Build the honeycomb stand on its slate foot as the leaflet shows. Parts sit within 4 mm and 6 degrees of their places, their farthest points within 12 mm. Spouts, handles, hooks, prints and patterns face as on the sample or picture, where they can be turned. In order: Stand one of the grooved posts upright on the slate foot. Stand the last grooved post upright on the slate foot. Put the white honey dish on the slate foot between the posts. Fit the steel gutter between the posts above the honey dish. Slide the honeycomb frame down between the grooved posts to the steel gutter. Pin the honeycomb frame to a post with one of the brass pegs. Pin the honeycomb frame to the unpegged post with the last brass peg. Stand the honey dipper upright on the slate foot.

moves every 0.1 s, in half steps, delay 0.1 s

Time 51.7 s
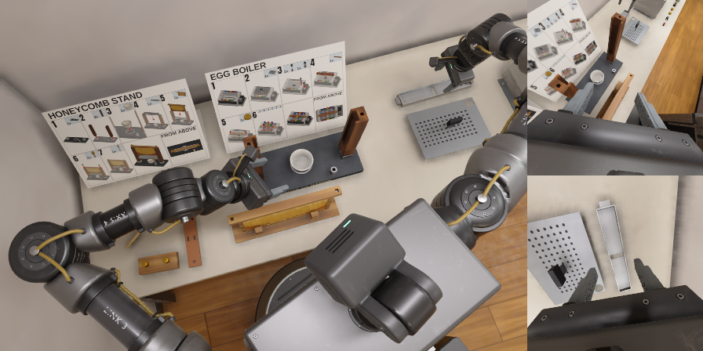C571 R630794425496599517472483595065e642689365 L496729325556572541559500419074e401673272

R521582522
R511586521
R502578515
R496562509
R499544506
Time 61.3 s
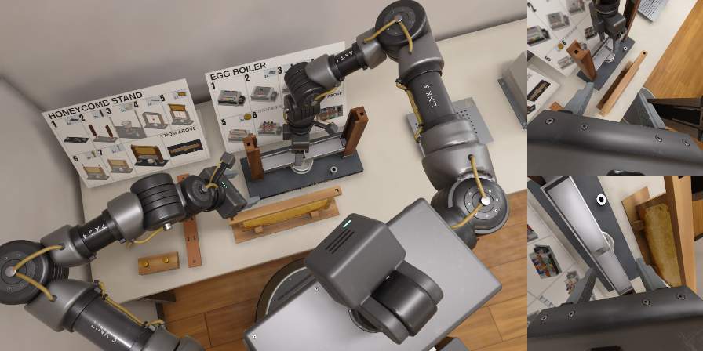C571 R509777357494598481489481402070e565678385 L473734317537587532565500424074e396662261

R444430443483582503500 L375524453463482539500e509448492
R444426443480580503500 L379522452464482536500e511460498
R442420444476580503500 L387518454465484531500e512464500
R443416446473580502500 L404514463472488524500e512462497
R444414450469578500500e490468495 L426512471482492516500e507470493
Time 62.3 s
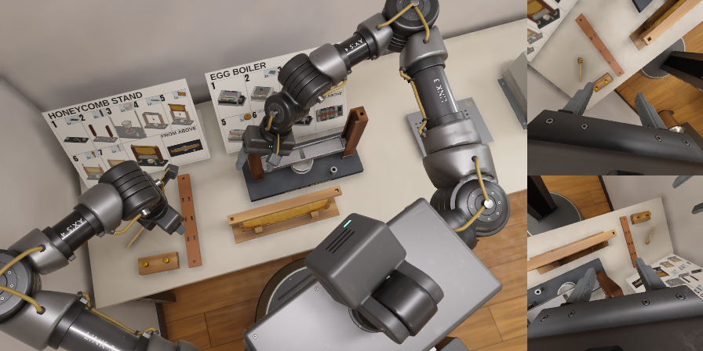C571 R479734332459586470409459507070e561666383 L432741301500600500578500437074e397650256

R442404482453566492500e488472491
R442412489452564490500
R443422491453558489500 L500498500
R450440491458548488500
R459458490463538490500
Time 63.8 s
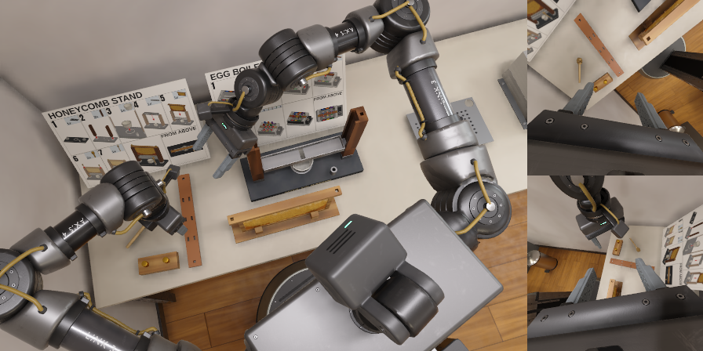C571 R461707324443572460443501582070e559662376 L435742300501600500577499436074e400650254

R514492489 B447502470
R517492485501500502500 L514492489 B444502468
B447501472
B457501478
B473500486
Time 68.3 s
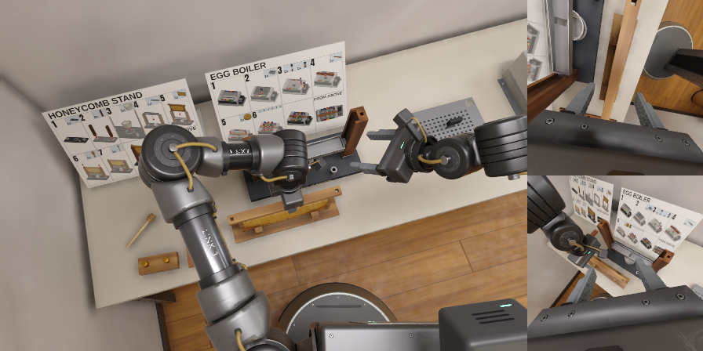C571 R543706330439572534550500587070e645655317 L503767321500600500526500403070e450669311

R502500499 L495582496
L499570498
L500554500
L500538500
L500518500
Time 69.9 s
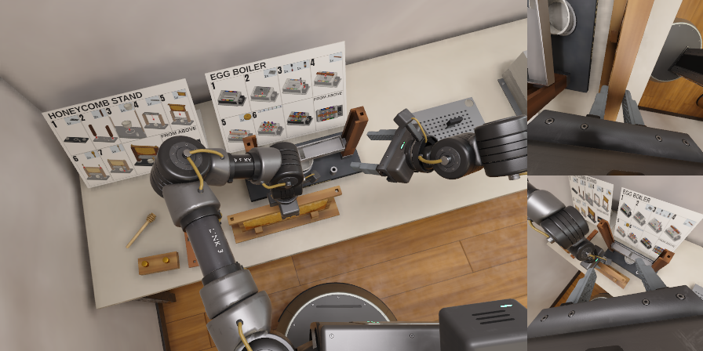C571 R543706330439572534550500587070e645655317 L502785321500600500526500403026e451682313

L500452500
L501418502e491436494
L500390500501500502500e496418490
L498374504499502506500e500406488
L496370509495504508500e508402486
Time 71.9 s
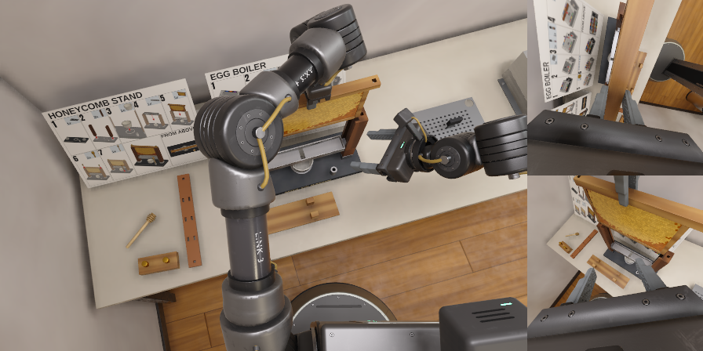C571 R543706331439572534550500587070e645655317 L516709364500600500526500403026e485632309

Le496504500
hold
hold
hold
hold
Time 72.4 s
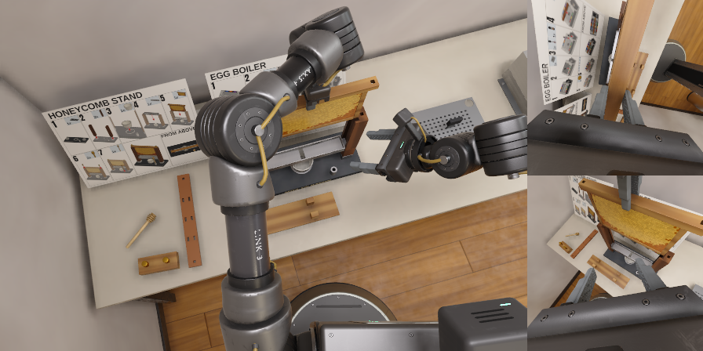C571 R543706330439572534550500587070e645655317 L516711364500600500526500403026e485633309

hold
hold
hold
hold
L502494496
L502498496
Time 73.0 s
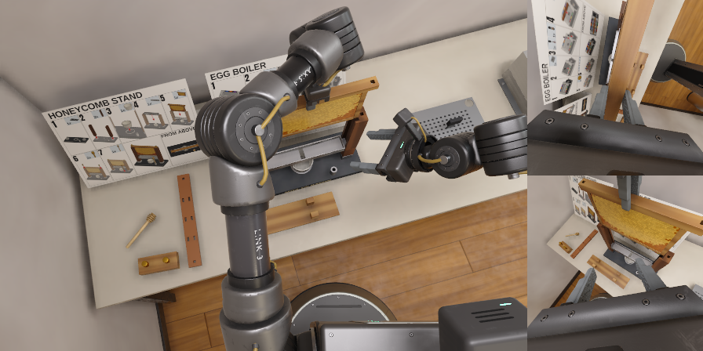C571 R543706331439572534550500587070e645655317 L516711364500600500526500403026e485633309

L502502496
L502504496
L501506497
L501506497
L501506497
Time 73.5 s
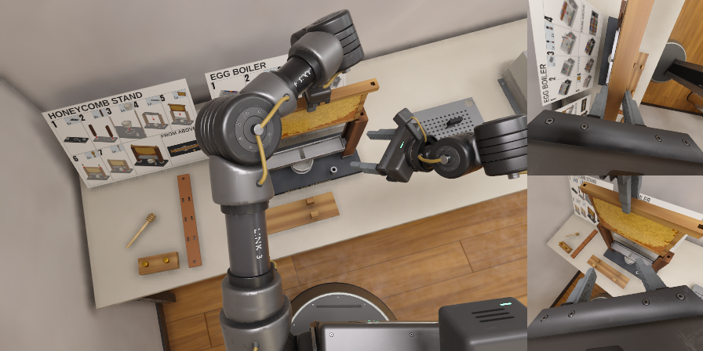C571 R543706331439572534550500587070e645655317 L516714364500600500526500403026e484634310

L503504498502500499500
hold
L501496497
hold
hold
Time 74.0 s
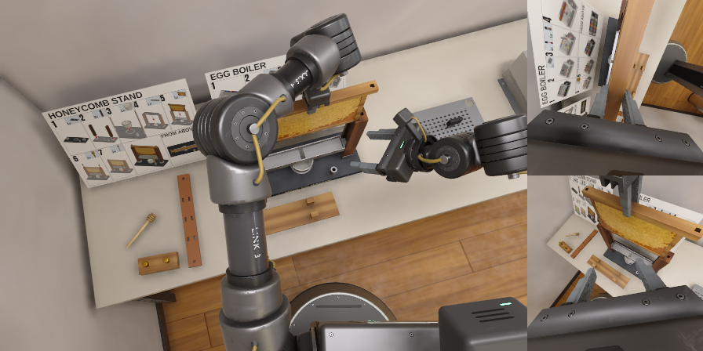C571 R543706331439572534550500587070e645655317 L516716364500600500526500403026e483635310

L501510497
L501532497e495516508
L501556497e492530514
L499570498e490540518
L499582498e492548521
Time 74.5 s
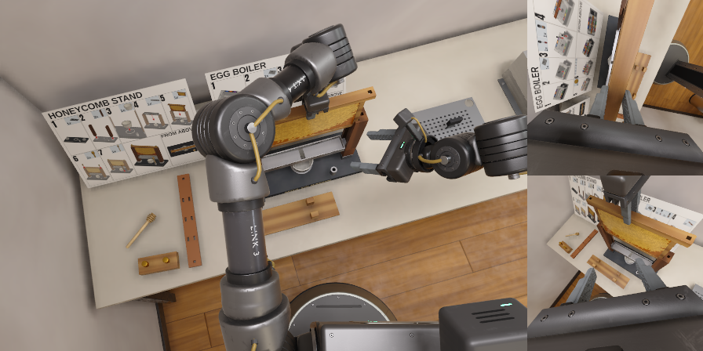C571 R543706331439572534550500587070e645655317 L517727364500600501526501403026e481641313

L501582497e496550521
L501572497e499546517
L501558497e499540514
L501540497e501526509
L501524497e504516507
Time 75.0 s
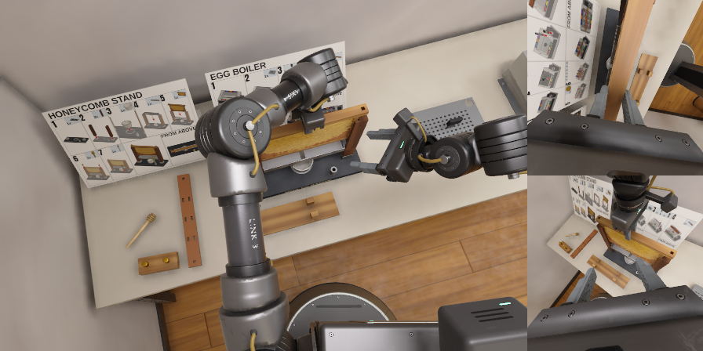C571 R543706331439572534550500587070e645655317 L516746364500600500526500403026e480653317

L501510497e502508503
Le503500501
hold
hold
L500494500
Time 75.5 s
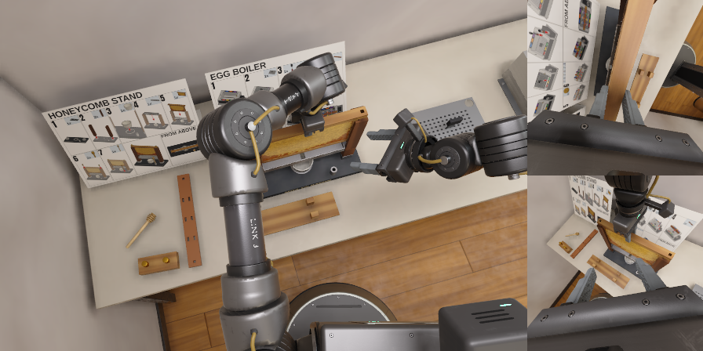C571 R543706331439572534550500587070e645656317 L516748364500600500526500403026e480654318

hold
hold
hold
L501500497500500500510
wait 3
L500498500500500500520
L500482500
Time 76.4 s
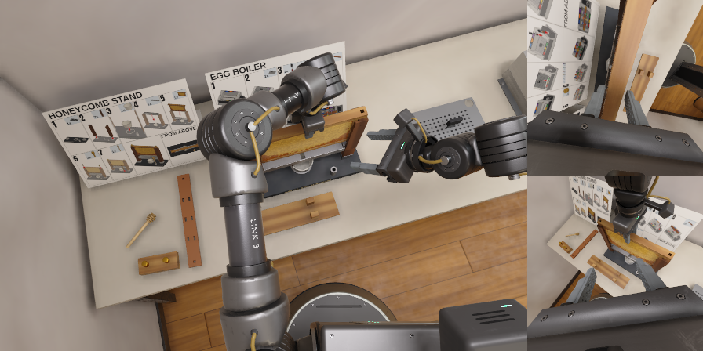C571 R543706330439572534550500587070e645656317 L517748363500600500526500403042e481654318

L498464497
L478452483
L449452463501500497500
L420462446501500494500
L401480434502502492490e374474448
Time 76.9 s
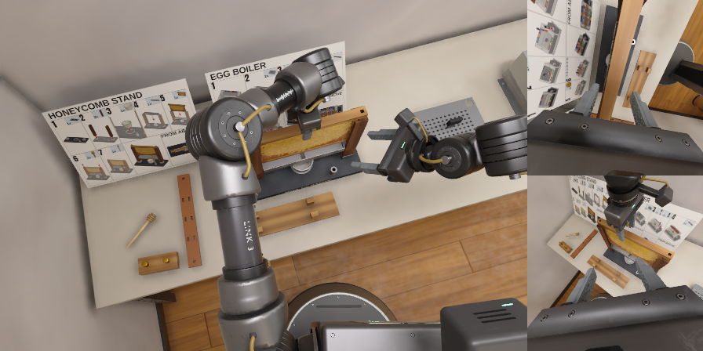C571 R543706330439572534550501587070e645656317 L510738359501600501526501403056e467646312

L394494431501504490500
L395502428502504487500
L400508430502504487500e364526424
L400512430502502487500e369540416
L399518431502502487500
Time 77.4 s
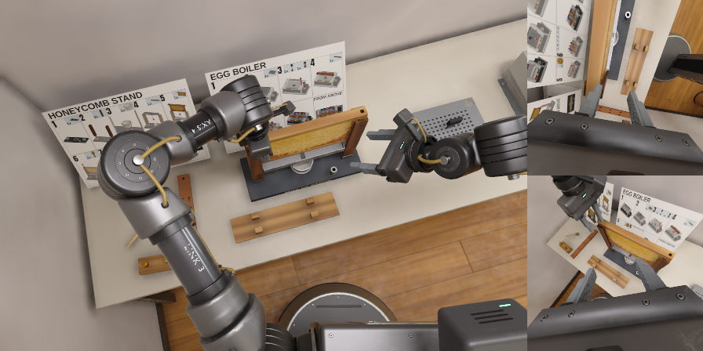C571 R543706330439572534550500587070e645656317 L484738341511599503523500403046e433649294

L398522429502504487500
L400526430503504486500e399558393
L402530431502504487500e412564392
L402536431503502489500
L405538434503502489500
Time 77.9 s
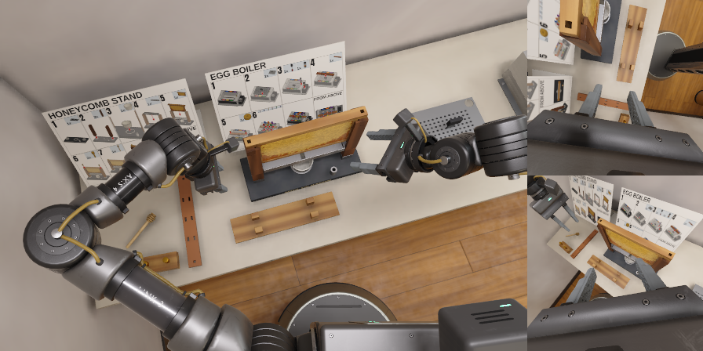C571 R543706330439572534550500587070e645656317 L457744323523597505520500402046e408664266

L406542435503504489500
L406548435503504489500
L409554436501502490500
L409558436
L411562440501500497500
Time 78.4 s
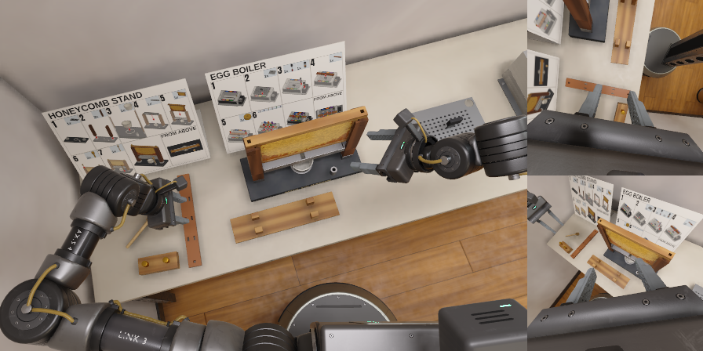C571 R543706330439572534550500587070e645656317 L433757307533594506518500402046e399679242

L412568441
L416574444
L417580445
L424584448
L432584455
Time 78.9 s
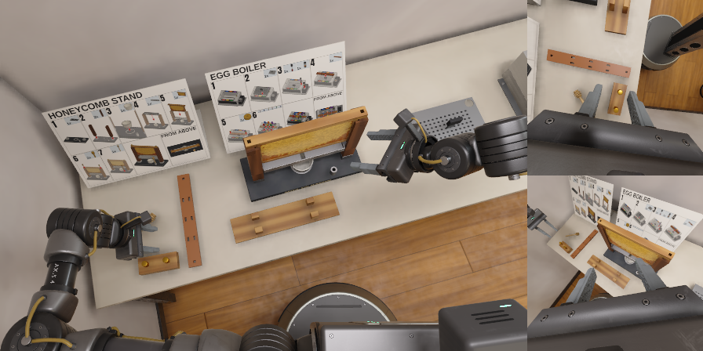C571 R543706330439572534550500587070e645656317 L411776292535594507518500402046e398685232

L442580463
L454570472
L468556478
L479542485e504510518
L489522493e504510510
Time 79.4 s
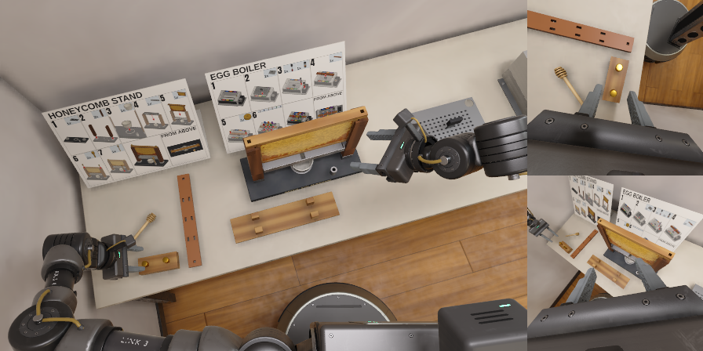C571 R543706330439572534550500587070e645656317 L398794283534594506518500402046e399686238

L495508496e501508502
hold
hold
hold
hold
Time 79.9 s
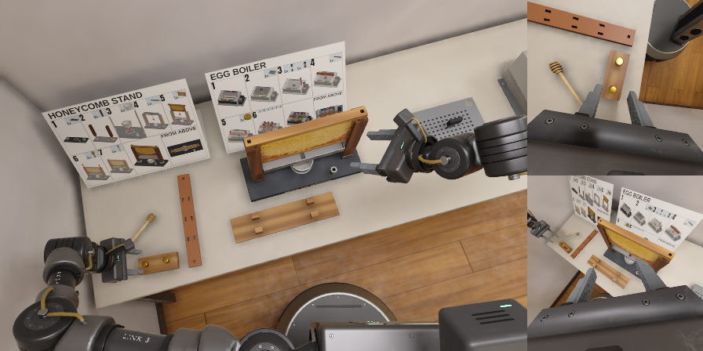C571 R543706330439572534550500587070e645655317 L397796283534594507518500402046e399687238

hold
hold
L501500502
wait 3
L500518500
L500538500
L501552497
L500552500
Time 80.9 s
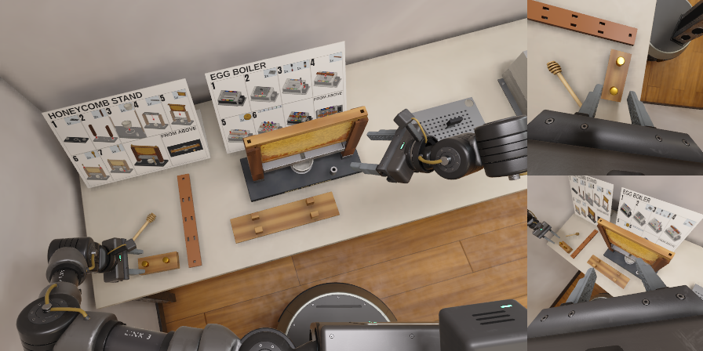C571 R543706330439572534550500587070e645655317 L397801283534594506518500402046e399689242

L500546500
L502532499
L502516499
hold
hold
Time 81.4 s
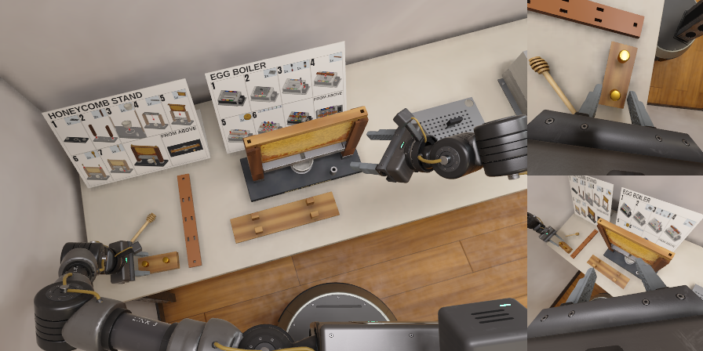C571 R543706330439572534550500587070e645655317 L397810283534594507518500402046e401693247

hold
L499500498500502500460
L499500498500502500460
L500500500500500500460
L500498500500498500460
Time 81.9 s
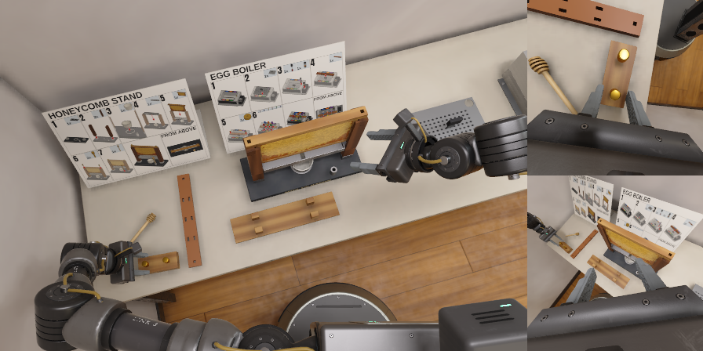C571 R543706330439572534550500587070e645655317 L397810283534594506517500402026e401693247

hold
hold
L501496502
L500476500
L501452502
L501426513499500498500
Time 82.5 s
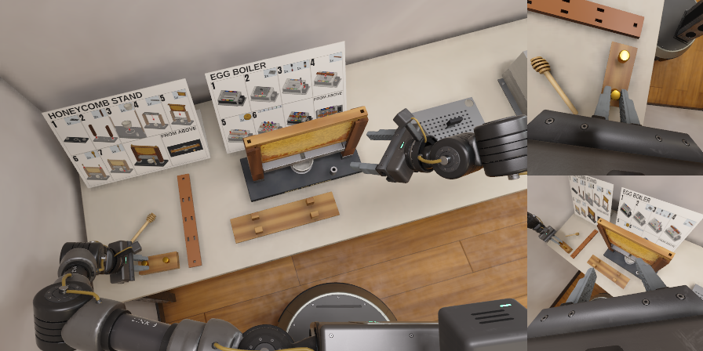C571 R543706331439572534550500587070e645655317 L397807283534594507518500402016e400691244

L507408526498498497500
L527400540499494494500
L554402549499492494500
L578414551498492492500
L595422547498494492500
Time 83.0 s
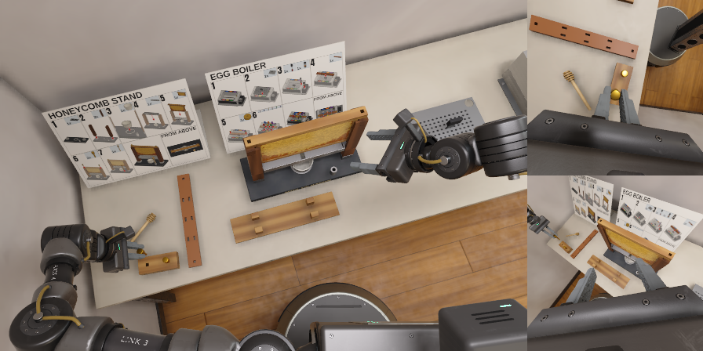C571 R543706330439572534550500587070e645655317 L404784292536593508522499403016e398684237

L603434542499494494500
L608440542500494496500
L612444544497494495500
L613448546497496495500
L613452546498496497500
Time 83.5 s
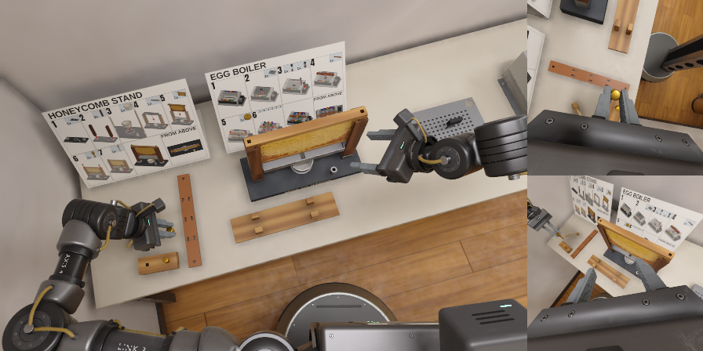C571 R543706330439572534550500587070e645655317 L431767303540591508528496404016e399683241

L612452549499496498500
L610454550499496498500
L611454551499496498500
L611456551498494497500e524480584
L608456553
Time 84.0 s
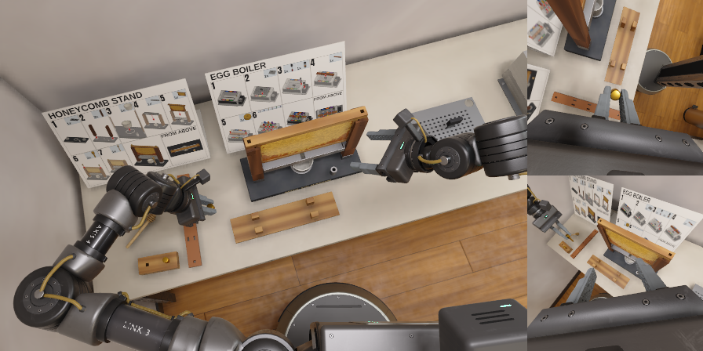C571 R543706330439572534550500587070e645655317 L460756315540591508531495405016e403680259

L608456558499496498500
L608458558500496500500
L609458560500494500500
L607460559500494500500e568472595
L606460562500494500500e575466592
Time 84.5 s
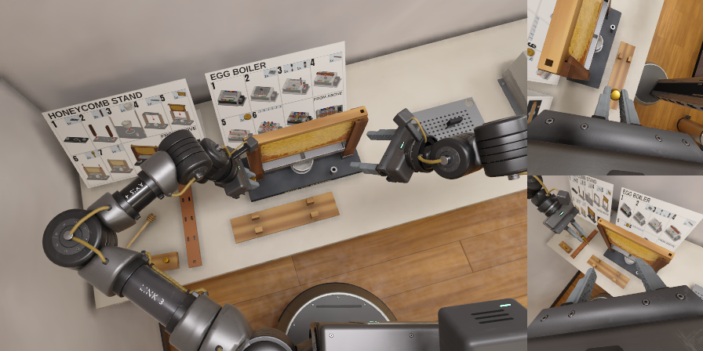C571 R543706330440572534550500587070e645655317 L488745330541591509536493407016e418674285

L603462561501496502500
L605460564501496502500
L605460564501494502500
L604462565499494503500
L603464568502494503500
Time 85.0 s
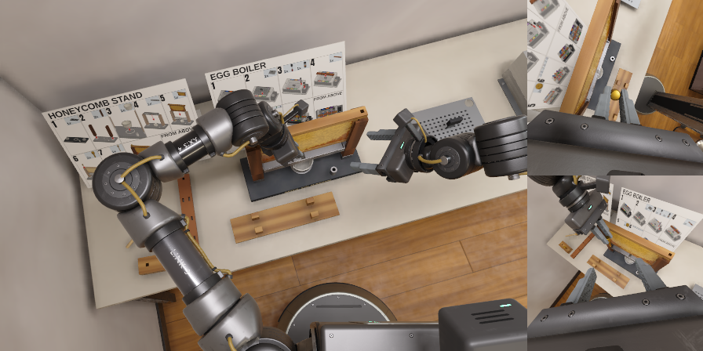C571 R543706330440572534550500587070e645655317 L515735347539592511540494409016e441666306

L603466568502492503500
L604468570503492505500e621466548
L600472570503492505500e627464539
L598478571504490507500
L586492564506490506500
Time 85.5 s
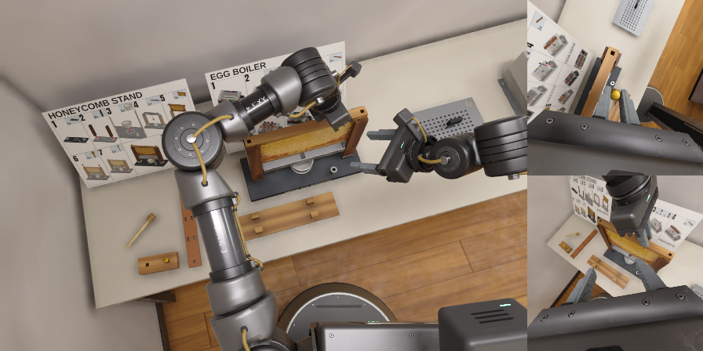C571 R543706330440572534550500587070e645655317 L542727365534593514546496411016e474658318

L567508552506492506500
L537524534504494502500
L513530518
L499522506
hold
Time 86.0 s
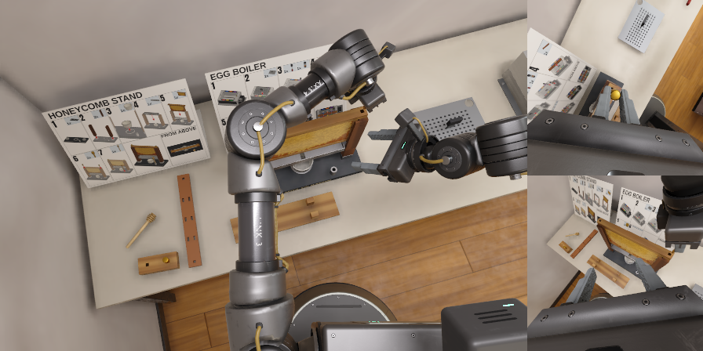C571 R543706330439572534550500587070e645655317 L554731374530594518551500414016e488661320

hold
L502500499501500502500
hold
hold
hold
